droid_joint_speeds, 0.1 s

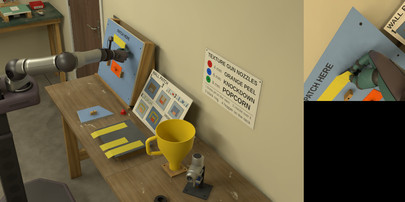R joints 53 71 74 98 24 -19 9, 721 52 341, 54 83 -16, 76 -56 -32, 0, tips 15 41 124, 23 51 125, 7 52 123, -10 43 56, -22 42 51. Torso joints 836. Base. Camera -215 -1934 1334, 42 74 -53, 87 -49 1

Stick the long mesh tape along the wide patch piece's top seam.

[-0.02, 0.00, 0.00, -0.01, 0.00, -0.01, 0.00, 1.00, 0.000, 0.000, 0.000, 0.000, 0.000, 0.000, 0.000, 0.000, 0.000, 0.000, 0.000, 0.000, 0.000, 0.000, 0.000, 0.000, 0.000, 0.000, 0.00]
